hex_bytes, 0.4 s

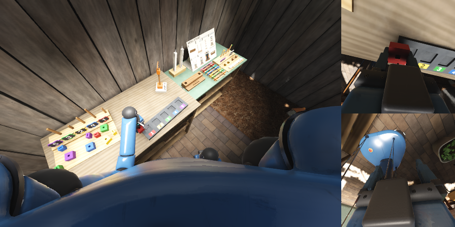R 186 793 82, 0 100 1, 99 0 14, 94. L -222 764 296, 0 100 0, 67 0 74, 49. Base. Camera 1649, 0 88 48, 100 0 0

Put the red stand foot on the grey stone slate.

8008008008008008000006E59E48F980C7F988D95C800800800
